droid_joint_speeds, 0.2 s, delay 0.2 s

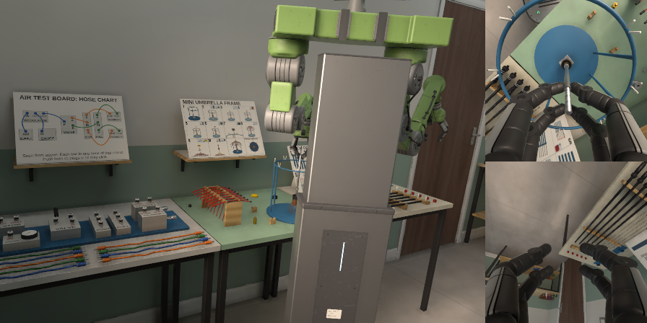R joints 43 -6 61 88 116 153 14, 429 -519 439, 35 -31 -88, 53 84 -9, 39, tips 18 -28 147, 18 27 146, -18 27 146, -18 -27 146. L joints -19 1 74 31 131 133 49, 533 38 291, 0 0 -100, 20 98 0, 4, tips 19 11 145, 18 -9 145, -18 -6 146, -18 5 146. Torso joints 810. Base. Camera -1236 337 639, 98 -1 -22, 0 -100 7

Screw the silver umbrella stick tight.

[0.00, 0.00, 0.00, 0.00, 0.00, 0.00, 0.00, 0.69, 0.000, 0.000, 0.000, 0.000, 0.000, 0.000, 0.000, 0.000, 0.000, 0.000, 0.000, 0.000, -0.07, -0.13, 0.32, -0.30, 0.08, -0.14, -2.05, 1.00, 0.000, 0.000, 0.000, 0.000, 0.000, 0.000, 0.000, 0.000, 0.000, 0.000, 0.000, 0.000, 0.000, 0.000, 0.000, 0.00]
